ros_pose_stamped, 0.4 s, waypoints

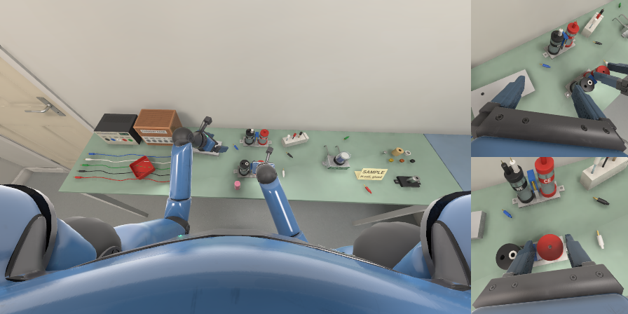R 486 -124 102, 63 -6 -78, -9 -100 0, 62. L 548 92 198, 46 -46 -76, -71 -71 0, 94. Base. Camera 97 1 832, 51 1 -86, 2 -100 0
right_pose: {position: {x: 0.4860, y: -0.1236, z: 0.1023}, orientation: {x: 0.942, y: -0.041, z: 0.332, w: 0.015}}
right_gripper: {position: 0.0617}
left_pose: {position: {x: 0.5476, y: 0.0921, z: 0.1980}, orientation: {x: 0.868, y: -0.360, z: 0.317, w: 0.132}}
left_gripper: {position: 0.0936}
base: {forward: 0.0000, left: 0.0000, turn_left: 0.000}

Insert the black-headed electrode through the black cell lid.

right_pose: {position: {x: 0.4887, y: -0.1266, z: 0.1202}, orientation: {x: 0.942, y: -0.043, z: 0.332, w: 0.016}}
left_pose: {position: {x: 0.5479, y: 0.0921, z: 0.1980}, orientation: {x: 0.868, y: -0.360, z: 0.317, w: 0.132}}
